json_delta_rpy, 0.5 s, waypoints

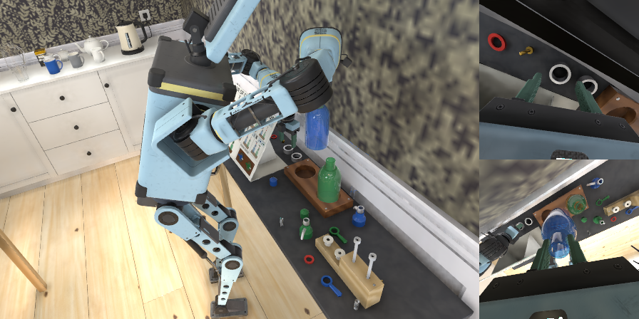R 453 -58 394, 0 0 -100, 4 -100 0, 33. L 403 212 57, 0 1 -100, 53 -85 -1, 67. Base. Camera 141 -1027 941, 2 80 -61, 99 -11 -11

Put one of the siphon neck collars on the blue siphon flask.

{"right": {"position": {"x": -17.7, "y": 62.9, "z": -100.2}, "rotation": {"roll": -0.4, "pitch": 0.0, "yaw": 0.1}, "grip": 0.00}, "left": {"position": {"x": -0.2, "y": -0.1, "z": 0.3}, "rotation": {"roll": 0.0, "pitch": 0.0, "yaw": 0.1}}, "base": {"forward": 0.1, "left": 0.1, "turn_left": 0.0}}
